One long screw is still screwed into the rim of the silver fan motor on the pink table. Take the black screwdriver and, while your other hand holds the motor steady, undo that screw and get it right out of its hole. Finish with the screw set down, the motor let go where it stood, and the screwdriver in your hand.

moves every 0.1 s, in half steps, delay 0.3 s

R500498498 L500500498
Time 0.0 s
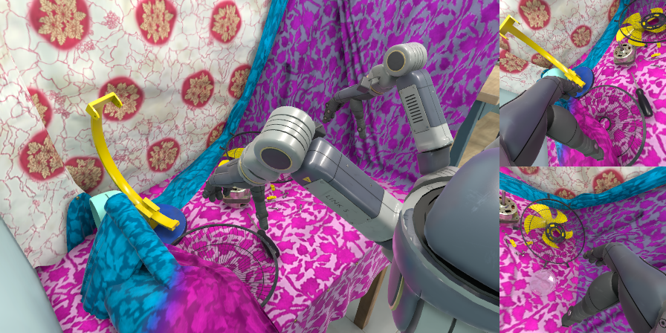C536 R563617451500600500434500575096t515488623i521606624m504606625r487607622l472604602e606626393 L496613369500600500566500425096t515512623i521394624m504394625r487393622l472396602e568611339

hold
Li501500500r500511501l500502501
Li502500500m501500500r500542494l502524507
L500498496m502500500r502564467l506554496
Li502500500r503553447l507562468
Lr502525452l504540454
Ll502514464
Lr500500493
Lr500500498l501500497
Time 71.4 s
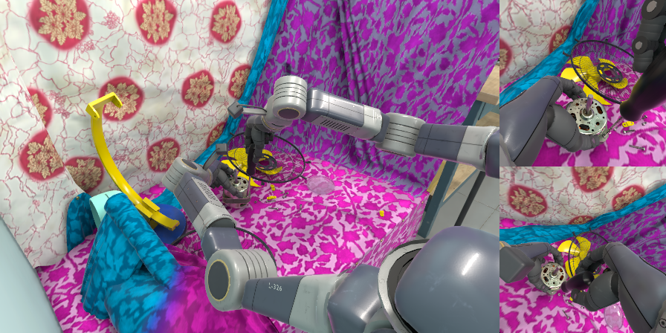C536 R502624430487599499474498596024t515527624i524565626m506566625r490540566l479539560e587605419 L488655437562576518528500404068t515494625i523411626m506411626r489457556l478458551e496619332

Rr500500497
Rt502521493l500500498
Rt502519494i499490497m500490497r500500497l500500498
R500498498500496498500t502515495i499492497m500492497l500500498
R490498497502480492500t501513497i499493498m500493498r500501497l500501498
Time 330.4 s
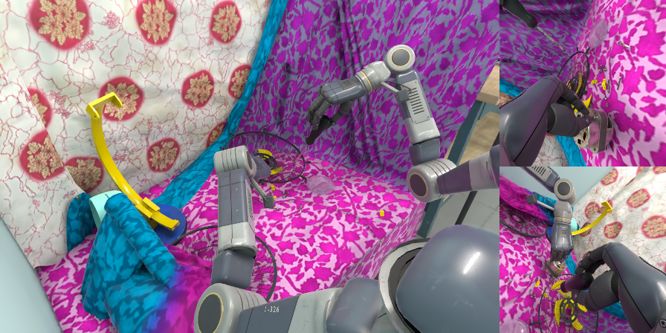C536 R546612446459591506413463467022t515527624i524564625m506563625r490543556l479538554e611632411 L498651428470588536429505430000t515461625i516443626m507456569r490459562l479460556e493626320

Li502483496m500500502r499500502l500500502
Lr500500502
Li501496499r500500501
Ll500501501
hold
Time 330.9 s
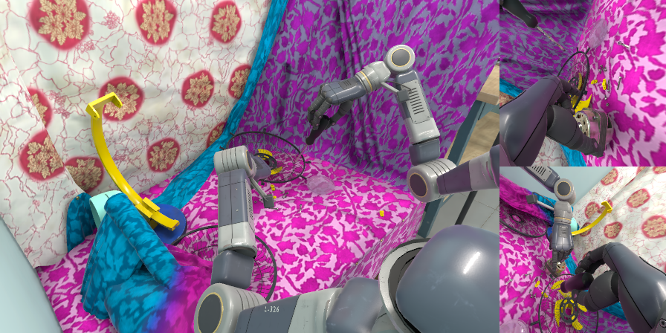C536 R546612446459591506413463467022t515527624i524564625m506563625r490543556l479538554e611632411 L498651428470588536429505430068t515510624i515397624m507457574r490460565l478460558e493626320

hold
Lt500490501i500505501l501500500
Lt500484501i500511502
Lt500485498i500511501
Lt500489494i500514495
Lt500489486i499512491
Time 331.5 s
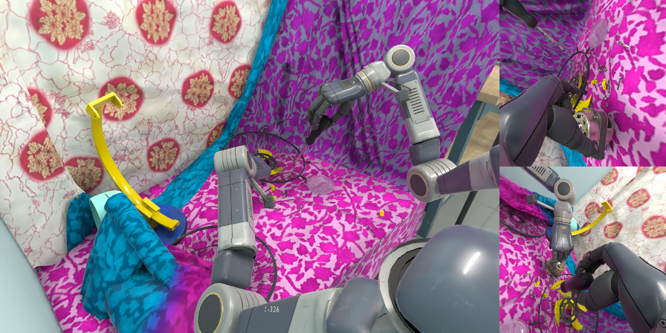C536 R546612446459591506413463467022t515527624i524564625m506563625r490543556l479538554e611632411 L498651428470588536429505430069t515510624i515396624m507456574r490460566l478461559e493626320

Lt500490485i500513483
Lt501489488i501511486
Lt501487494i501510491
Li501510498
Lt501489499i501512500
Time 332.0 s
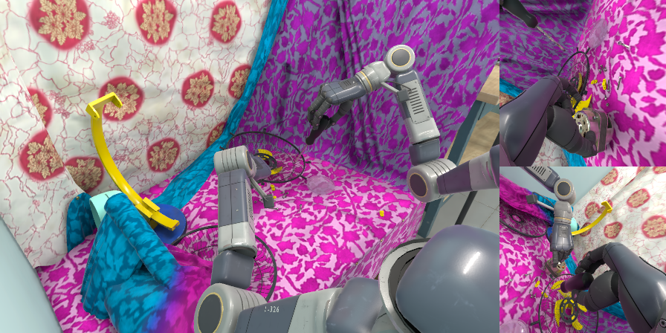C536 R546612446459591506413463467022t515527624i524564625m506563625r490543556l479538554e611632411 L498651428470588536429505430035t516487613i515418616m507456574r490460566l479461559e493626320

Li501510500
Li501505500
Lt500497500i500503500
Lt500504499i501504498m500500499
Lt500505500i500501500m499500500
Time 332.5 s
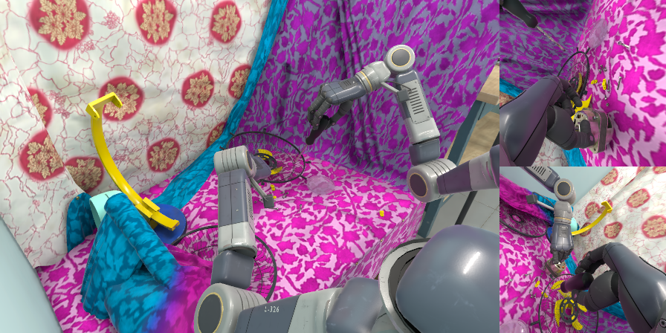C536 R546612446459591506413463467022t515527624i524564625m506563625r490543556l479538554e611632411 L498651428470588536429505430011t517472606i517435608m507456574r490460566l479461559e493626320

Lt500501499i500502499
Lt501492498i501506498m500500498r500500498l500500499
Lt500496500i500499500m501500500r499500500l500500501
Lt500497499i500502499l500501500
Lt500501502i499496502m500500501r500500501l500500501
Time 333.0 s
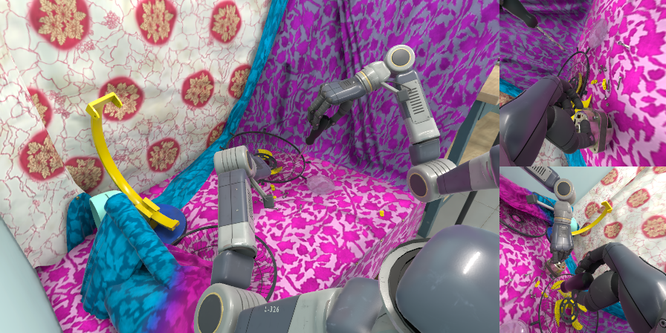C536 R546612446459591506413463467022t515527624i524564625m506563625r490543556l479538554e611632411 L498651428470588536429505430011t517473606i518438607m506456574r490460566l479461559e493626320

Lt500501501
hold
hold
hold
Li500499501
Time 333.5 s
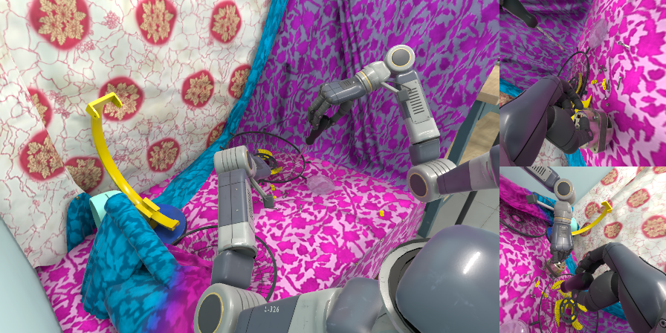C536 R546612446459591506413463467022t515527624i524564625m506563625r490543556l479538554e611632411 L498651428470588536429505430006t518468606i518439608m507456574r490460566l479461560e493626320

Lt500505506i498493508
Lt500517515i497479516
Lt500532518i497465515
Lt499536511i500466507
Lt499527503i501478500
Lt498514498
hold
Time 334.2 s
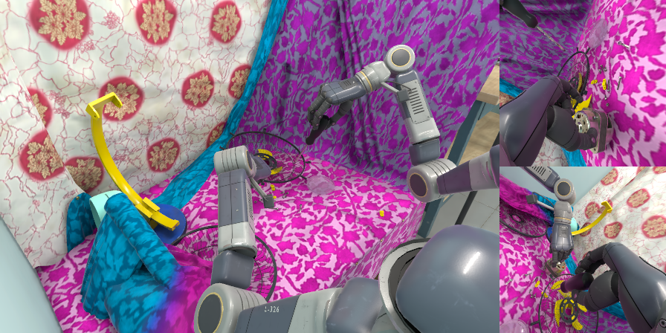C536 R546612446459591506413463467022t515527624i524564625m506563625r490543556l479538554e611632411 L498651428470588536429505430043t518491624i514409625m506457574r490460566l479461560e493626320

hold
Lt499491501i500505501
Lt500483501i500511501
Lt500484501i500511501
Lt500487500i500513500
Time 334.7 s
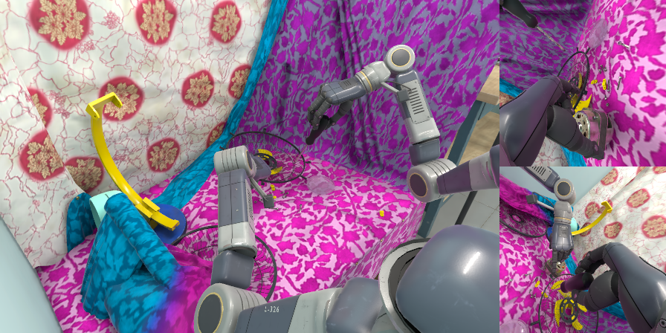C536 R546612446459591506413463467022t515527624i524564625m506563625r490543556l479538554e611632411 L498651428470588536429505430071t515511623i515395624m506457574r490460566l479461560e493626320

Lt500486500i500513500
Lt500485500i500513500
Lt500486500i500513500
Lt500490500i500512500
Lt500492500i500512500
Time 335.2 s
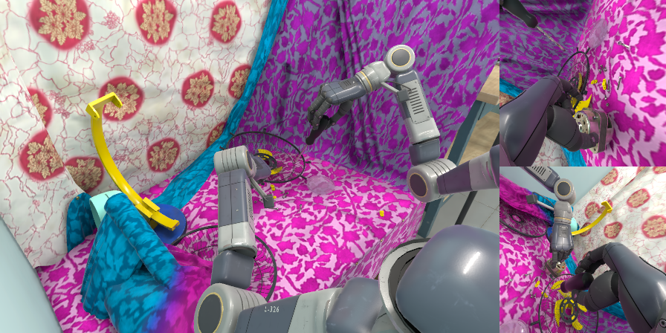C536 R546612446459591506413463467022t515527624i524564625m506563625r490543556l479538554e611632411 L498651428470588536429505430037t515488624i515415625m506457574r490460566l479461560e493626320

Lt500492500i500511500
Lt500491500i500511500
Lt500495499i500506499l500500499
Lt500501500i500501500l501500500
Lt500498499i500504499
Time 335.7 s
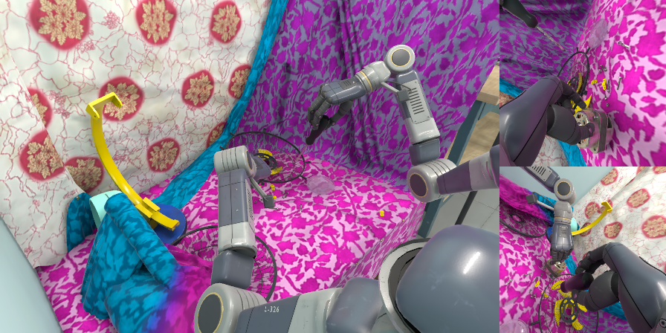C536 R546612446459591506413463467022t515527624i524564625m506563625r490543556l479538554e611632411 L498651428470588536429505430013t515473624i516432625m506457574r490460566l479461560e493626320

Lt501484495i502517495m500500498r500500498l500500498
Lt500497500i500502500m500500501r499500500l500501500
Lt500491498i501507498m500500499r500500499l500500499
Lt499508503i498492503m500500501r500500501l500500501
Lt500499500i500501500
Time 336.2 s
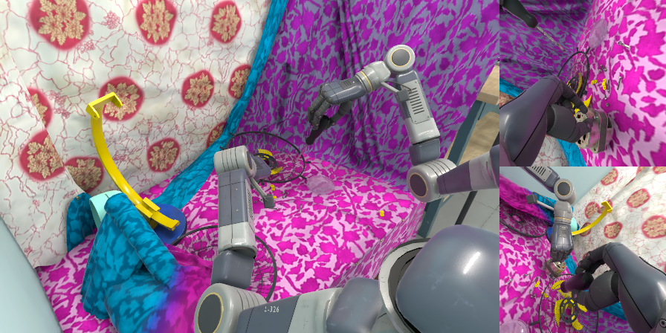C536 R546612446459591506413463467022t515527624i524564625m506563625r490543556l479538554e611632411 L498651428470588536429505430000t516462622i517446623m506456573r490460565l479461559e493626320

Lt500506502i499494502
L500500498
L500502498
L500504498
L500506500
L500506500
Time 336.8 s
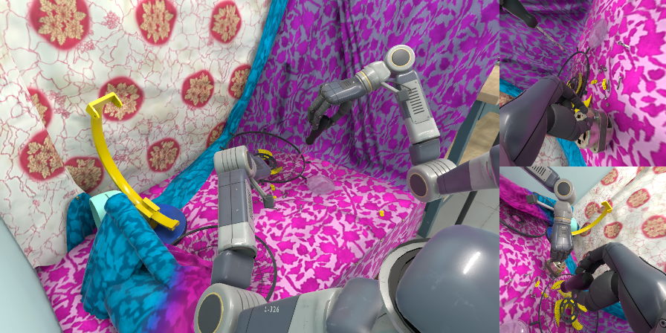C536 R546612446459591506413463467022t515527624i524564625m506563625r490543556l479538554e611632411 L498651428470588536429505430002t515466624i516441625m506456574r490460566l478461559e493626320

L498504500
L498504500
L500504500502500500500
L500504500
L498504498
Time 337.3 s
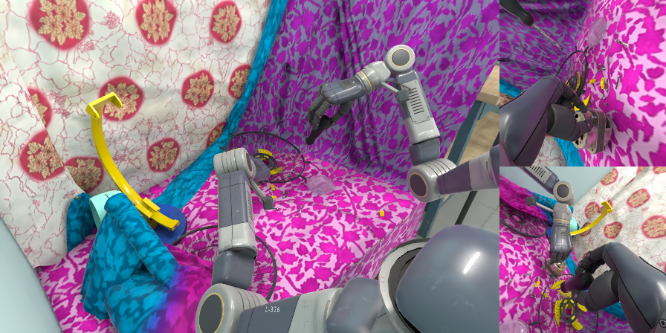C536 R546612446459591506413463467022t515527624i524564625m506563625r490543556l479538554e611632411 L498653429470588536429505430004t515467625i516440625m506456574r490460566l478461559e493626320

L498506498
L498506500
L500504500
L500504500
L500504498
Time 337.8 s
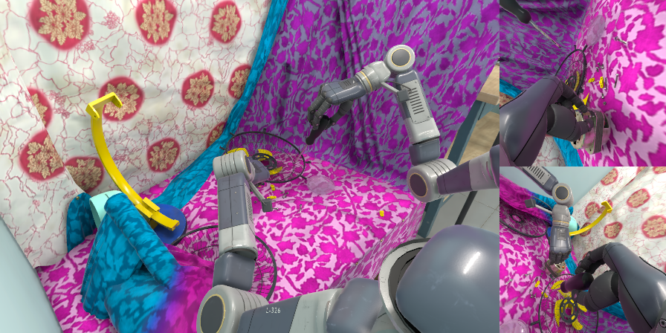C536 R546612446459591506413463467022t515527624i524564625m506563625r490543556l479538554e611632411 L498654429470588537429505430004t515467625i516440625m506456574r490460566l478461559e494627319

L500502498
hold
L500500498
Lt499500500
hold
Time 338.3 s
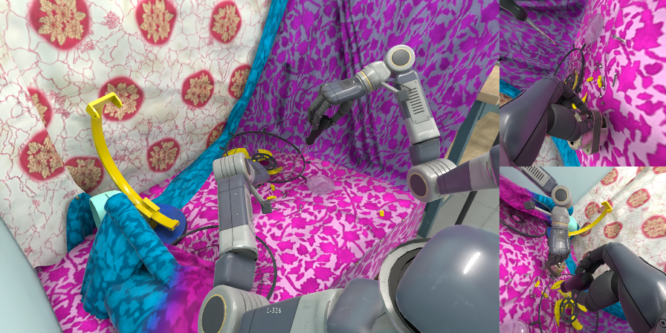C536 R546612446459591506413463467022t515527624i524564625m506563625r490543556l479538554e611632411 L497656430470588537429505430005t516468625i516440625m506456574r490460566l478461559e494627320

hold
hold
hold
L498498498
Lt499499499
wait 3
L500496500498500498500
L500496500496500496500
L500498500492500494500t498499500
L500500498491500489500
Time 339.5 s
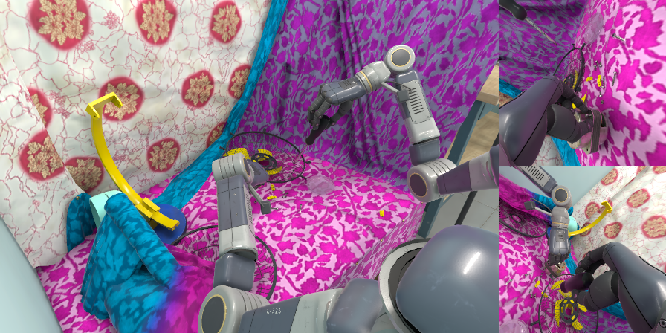C536 R546612446459591506413463467022t515527624i524564625m506563625r490543556l479538554e611632411 L497656430470588537429505430004t516468624i516439625m506456574r490460566l478461559e494627320

L500498500489500487500
L500498500489500489500
L500496498492500492500t499499500
L500498498496500494500
hold
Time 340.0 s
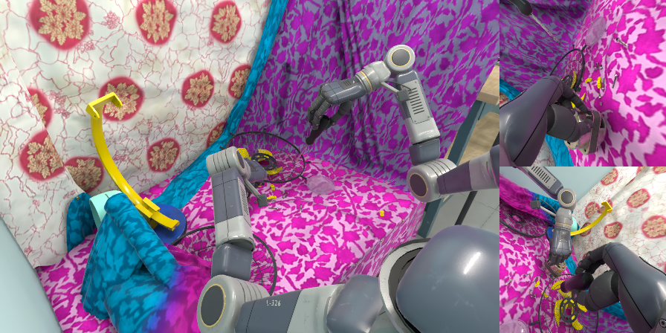C536 R546612446459591506413463467022t515527624i524564625m506563625r490543556l479538554e611632411 L497656430478593529429505429005t515468624i516439625m506456574r490460566l478461559e494624323

hold
Lt500496500i500504500
Lt501495500
Li501505500
L502498498t501496499i501503499m500500499r500500499l500500499
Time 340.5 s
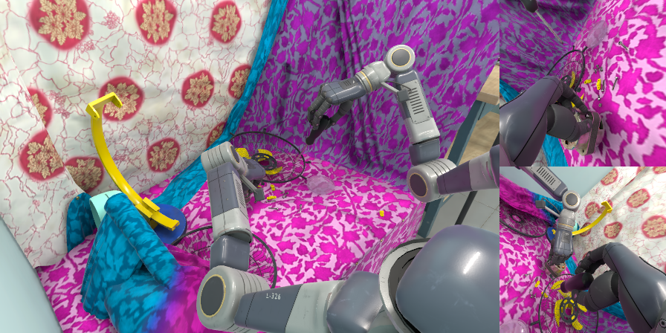C536 R546612446459591506413463467022t515527624i524564625m506563625r490543556l479538554e611632411 L497656430482595526430506429004t514467624i516439625m506456574r490460566l478461559e494622325

Lt500497499m500500498r500500498
Lt500497499i500503499m500500497l501500498
Li500502500r500500498
hold
Lt500497499m500500499l500499499
Lr500499499
hold
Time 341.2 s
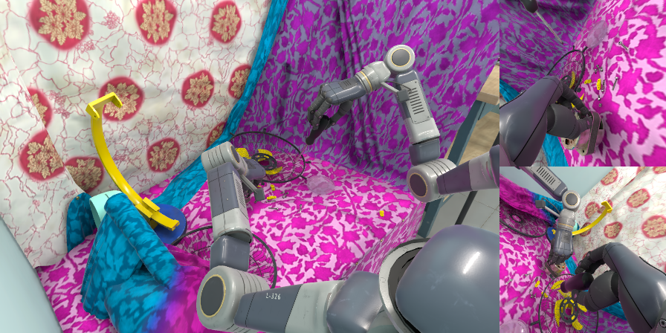C536 R546612446459591506413463467022t515527624i524564625m506563625r490543556l479538554e611632411 L497656430482595526430506429000t515463624i516444625m507456571r490460564l479461557e494622325

hold
L500500498
hold
L500492498
L502484496
L502478496
L500478498
L500482496t500499500
L504488494t500501501i500499500m500500504r500501504l500501503
Lt500501500i500502499m500500503r500501503l500501502
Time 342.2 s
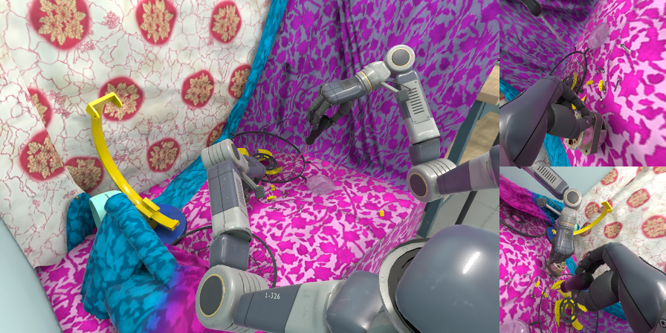C536 R546612446459591506413463467022t515527624i524564625m506563625r490543556l479538554e611632411 L498653430482595526430506429000t515461623i516445625m507456570r490459563l479460557e493622325

Lt500501500m500500501r500500501l500501501
L500498498t500499500i500502500m500500498r500500498l500500499
Lt500501500i500500501m500500499
Lt500503501i500496501m500500501r500500501l501500500
Lt500506500i499493500m500500502l501500502
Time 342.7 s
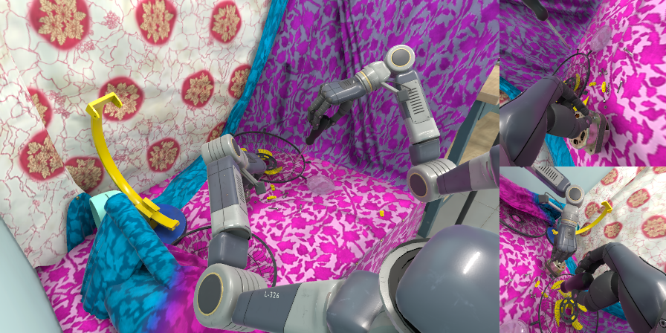C536 R546612446459591506413463467022t515527624i524564625m506563625r490543556l479538554e611632411 L498651429482595526430506429000t515461624i517447624m507456573r490460565l478461559e493621325

Li499493500m500500502
Lt500504500r500500501l500500501
hold
hold
hold
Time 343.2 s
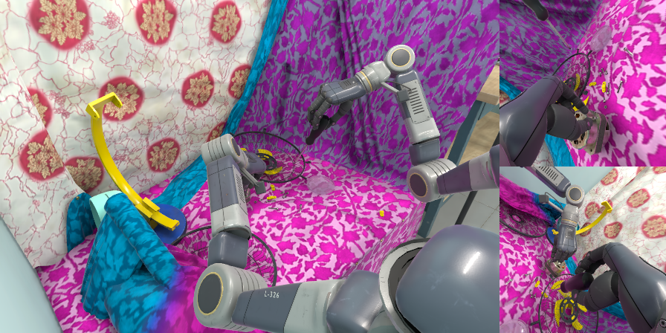C536 R546612446459591506413463467022t515527624i524564625m506563625r490543556l479538554e611632411 L498651429482595526430506429002t515466624i516441625m507456573r490460565l479461559e493621325

L500500498
L500504498
L502508498
L500512498
L500514498
L500514498
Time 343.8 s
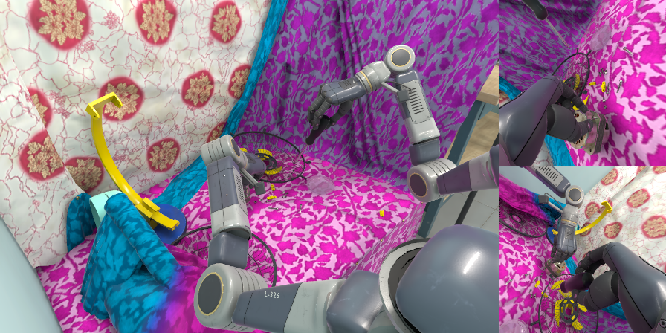C536 R546612446459591506413463467022t515527624i524564625m506563625r490543556l479538554e611632411 L498651429482595526430506429005t515468624i516439625m507456574r490460566l479461559e493621325

L500514500
L498512500
L498506498
L500502498500500500500
hold
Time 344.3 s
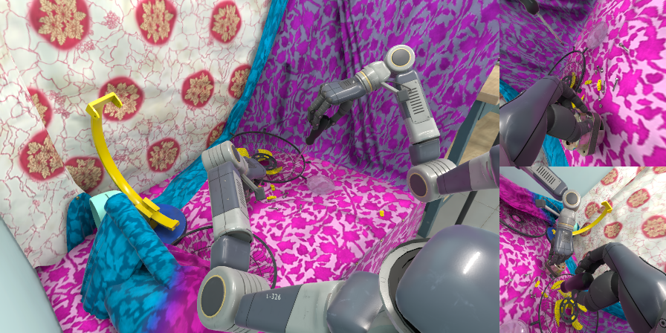C536 R546612446459591506413463467022t515527624i524564625m506563625r490543556l479538554e611632411 L498656430482595526430506429005t515468624i516439625m507456574r490460566l479461559e494623325

hold
Lt500498500i500501500
Lt500495500i501504500
hold
Lt500495500i501505500
Lt500495500i500505500
Lt500495500
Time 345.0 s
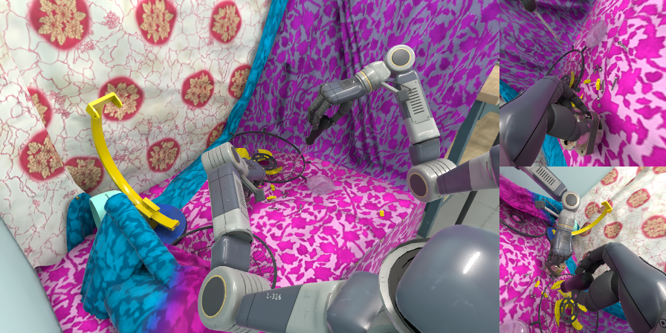C536 R546612446459591506413463467022t515527624i524564625m506563625r490543556l479538554e611632411 L497656430482595525430505429003t515466624i516440625m507456574r490460566l479461559e494623325

Lt500493500i499500500
Lt500496499i500504499
Lt500492497i501508497m500500498r500500499l500500499
Lm500500497r500500497l500500497
Lt500491497i501509497m500500497
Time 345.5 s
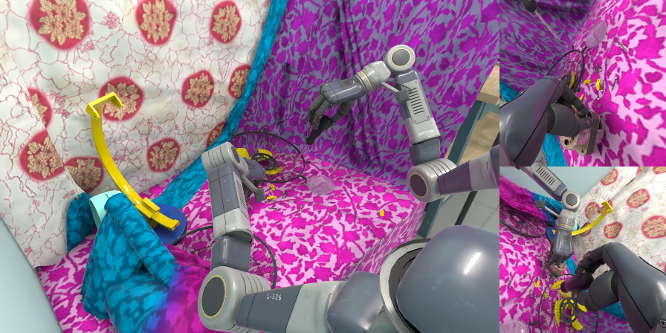C536 R546612446459591506413463467022t515527624i524564625m506563625r490543556l479538554e611632411 L497656430482595525430505429000t515464626i516444626m507456574r490460566l479461559e494623325

Li501508498m500500497r500500497
Lm500500497r500500497l501499498
hold
L500498498m500500497r500499498l501499498
L500496498
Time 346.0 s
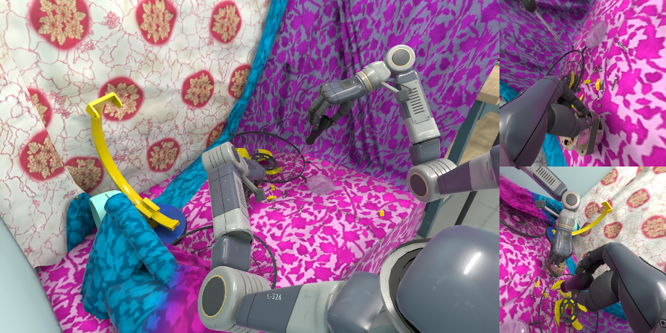C536 R546612446459591506413463467022t515527624i524564625m506563625r490543556l479538554e611632411 L498656430482595525430505429000t515463625i516445626m507456570r490460562l479461557e494623325

L500492498
L500488498r499499499l500500499
hold
hold
hold
hold
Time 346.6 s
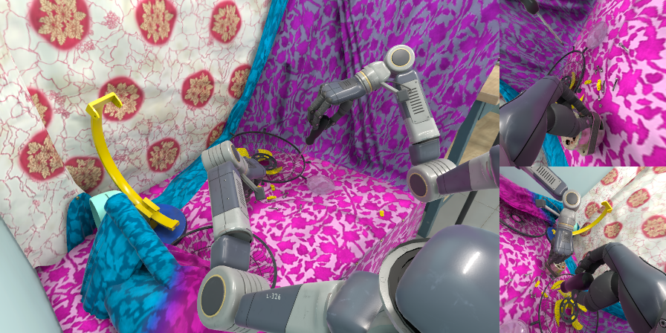C536 R546612446459591506413463467022t515527624i524564625m506563625r490543556l479538554e611632411 L498655430482595526430506429000t515462625i516446626m507456567r490459560l479460554e494623325

R498500496498506500500 L500496498
R496500492494512502500 L502490494
R495500486488520503500 L509476488
R495500480484528505500 L513462483500498498500t501496499i501504499
R493500478484534507500 L509456478498494492500
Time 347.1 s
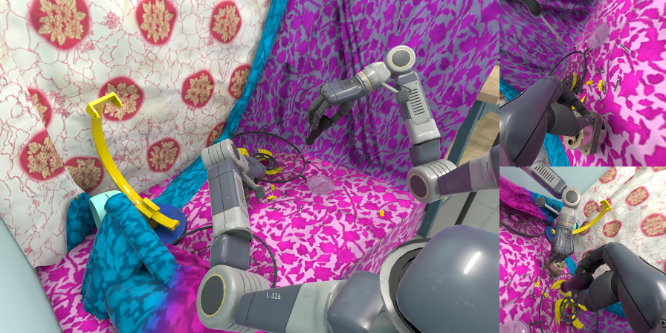C536 R545612445459591506412462471022t515527624i524564625m506563625r490543556l479538554e611633410 L498654429482595526430505429000t515459624i517448625m507456567r490458559l479460554e494622325

R491500477482536507500 L499458478495488486500t501495498i501505498
R491502477480536505500 L483464479491478477500i501506498
R491502477480536505500 L471470480492472469500t501494498
R491502477482536507500 L463474482490470467500
R491502477482536507500 L463476484490470467500t500496499i500504498
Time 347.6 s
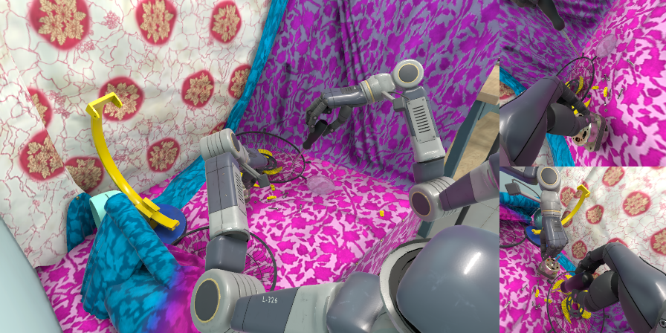C536 R543613440455589504411455504022t515527624i524564625m506563625r490543556l479538554e611640402 L499644425488597522436509424000t515459624i517448625m507456567r490458559l479460554e492621323

R491500477482534505500 L464480490490468467500t501496499e488486497
R491500477480534505500 L464486498490468465500m500500501r500500501l500500501
R493502478480536505500 L464492508490468465500t501496499i501503499
R493504478480536505500 L467498518490468467500
R491502477482536507500 L469502522490468467500
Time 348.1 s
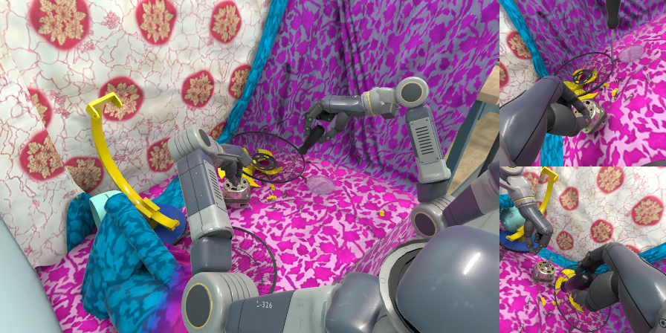C536 R540613435452588503421455542022t515527624i524564625m506563625r490543556l479538554e610646392 L490638421514598512465517408000t515459624i517448625m507456567r490458559l479460554e489619322

R491502477482536507500 L471502524490470467500
R491502477480536505500 L469502522490470467500
R493502478480536505500 L469502522490468467500
R493500478482534505500 L471504522492468469500
R493500480484532505500 L475502521492472471500
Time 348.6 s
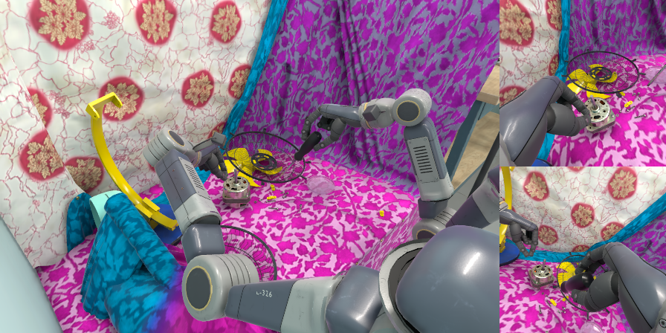C536 R538615429448585504444463574022t515527624i524564625m506563625r490543556l479538554e608649385 L481637427542590511500512401000t515459624i517447625m507456568r490458560l478460555e489614327

R495500486488524505500 L479500513493478480500t500497499
R499500490492514504500 L488500507497486488500
L496500502498494494500
R500498498498502500500 Lt501497499
L502498498
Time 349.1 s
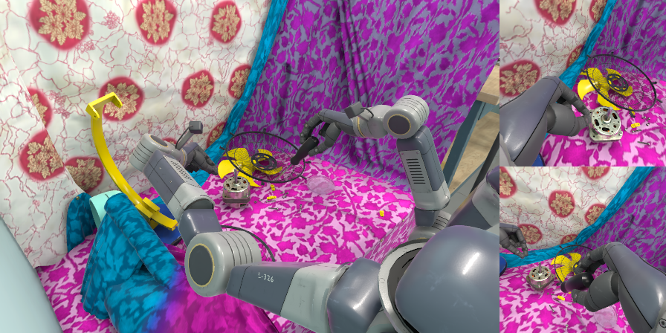C536 R536615424445584506469473591022t515527624i524564625m506563625r490543556l479538554e604649381 L474638432561578517526501404000t515459624i517447625m507456568r490458560l478460555e490608333

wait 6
Lt500498499
hold
Li500503499
hold
Lt501499499i500500501m500500501
Lt500510502i500486503m499502511
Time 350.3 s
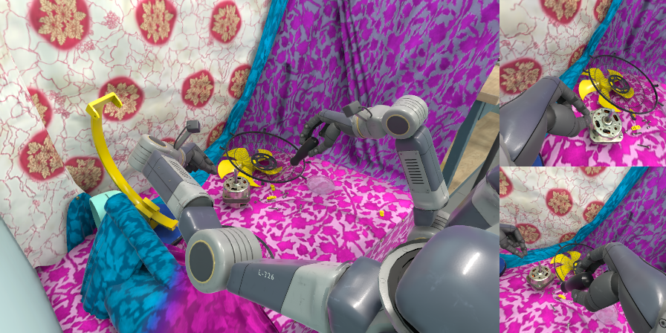C536 R535615424446584506471474592022t515527624i524564625m506563625r490543556l479538554e604649382 L474638433562577518528500404000t514460624i517448625m507456568r490458560l478460555e490607333

Lt500530504i501470504m498491536r500500502l501500501
Lt500542502i504458501m499464553l501501502
Lt501541498i506464497m500439545l501502503
Lt501529495m501445523r500500502l500502503
Lt500515496i504487497r500500502l500500502
Lt500506498i502489497m501488499r500500502
Lr500500502l500499501
